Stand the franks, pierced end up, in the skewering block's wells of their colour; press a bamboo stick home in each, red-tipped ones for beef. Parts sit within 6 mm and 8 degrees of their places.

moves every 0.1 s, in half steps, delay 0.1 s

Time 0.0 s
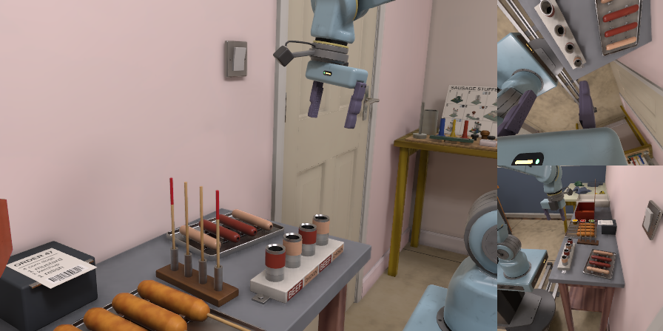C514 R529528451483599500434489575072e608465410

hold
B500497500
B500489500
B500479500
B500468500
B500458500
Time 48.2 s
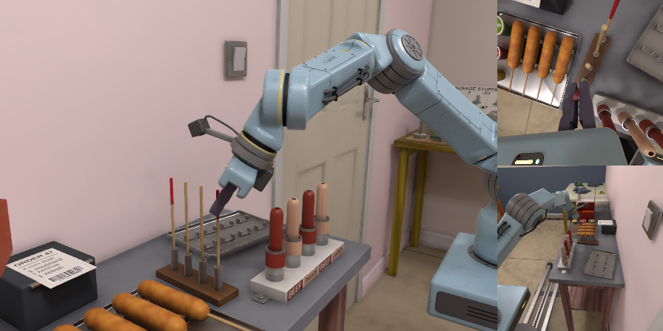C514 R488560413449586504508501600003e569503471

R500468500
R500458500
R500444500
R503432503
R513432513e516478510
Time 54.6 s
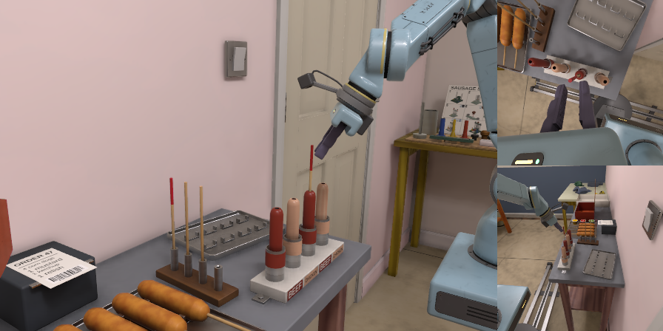C514 R533541446449586506513501599020e620469489

R494472474
R475480466
R451490460500498500500
R436500457
R422512456500498500500
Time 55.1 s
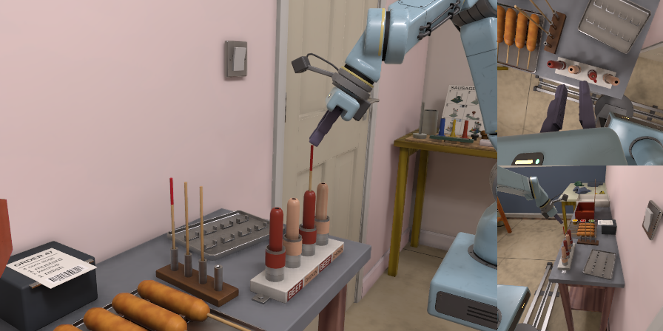C514 R522537435449586506512501599020e608473488

R415518454
R410524455500498500500e398558478
R409526456e402564472
R411528462500498500500
R417530465501496502500
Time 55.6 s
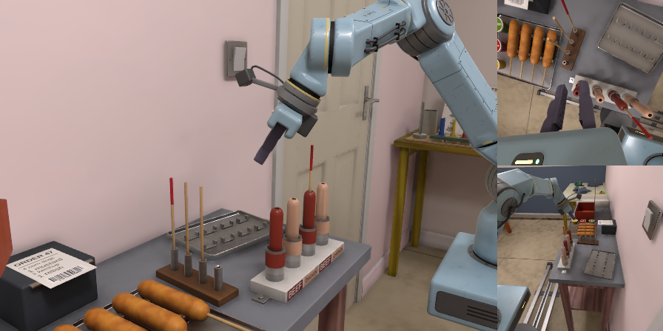C514 R501543425450586505511501599020e582488481

R429528473
R444526479
R465518490
R482516497
R494508502
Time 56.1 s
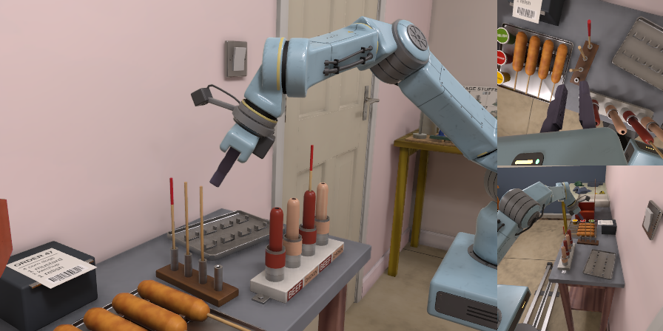C514 R488550420449586505510500599020e571499475

R497504500
hold
hold
R491514502
R481528503
R476536502
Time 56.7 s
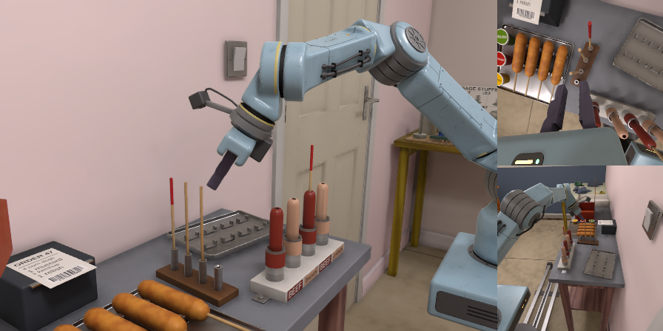C514 R486552420449586505510500599020e569501475

R479536499
R483530498
R486522496500500500494
R492510494
R496504493
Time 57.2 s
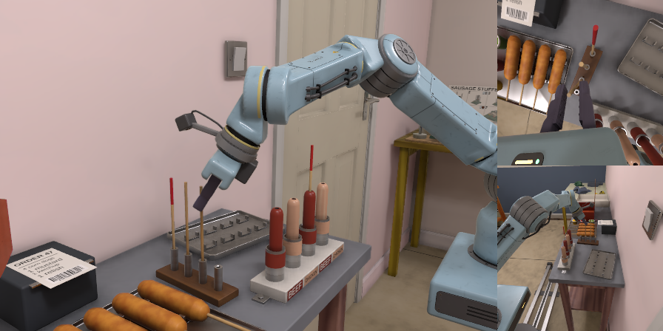C514 R481560420449586505510500599020e566506473

R499500496
hold
hold
R502500499500500500485
hold
